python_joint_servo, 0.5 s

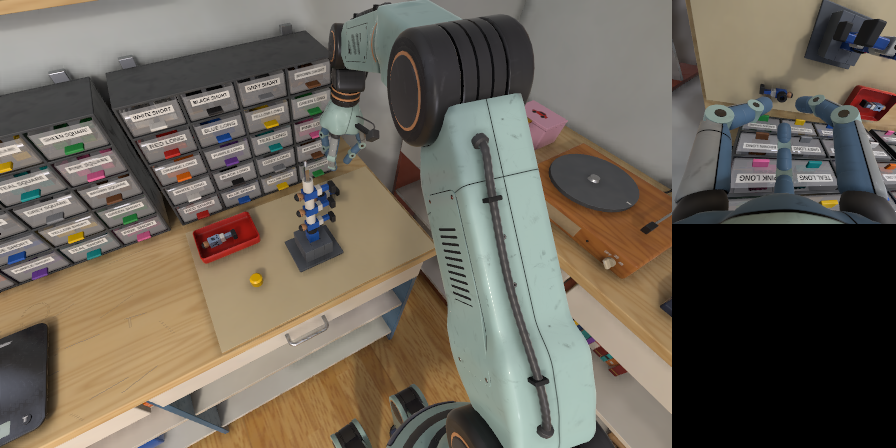R joints 13 34 70 9 68 -91, 570 -107 186, 0 11 -99, 27 96 11, 31, tips 0 -24 147, 21 12 147, -20 12 146. Torso joints 232. Base. Head -28 52. Camera 42 175 693, 55 -29 -78, -47 -88 0
arm.servo_j([0.233, 0.600, 1.217, 0.163, 1.188, -1.592])
arm.gripper.move(0.031)
arm.move_thumb(0.000, -0.024, 0.147)
arm.move_index(0.021, 0.012, 0.147)
arm.move_middle(-0.020, 0.012, 0.146)
torso.move(0.232)
base.move(0.000, 0.000, 0.000)
head.move(-0.486, 0.901)

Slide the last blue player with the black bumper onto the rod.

arm.servo_j([0.247, 0.856, 0.987, 0.174, 1.164, -1.624])
arm.gripper.move(0.032)
arm.move_thumb(0.000, -0.025, 0.146)
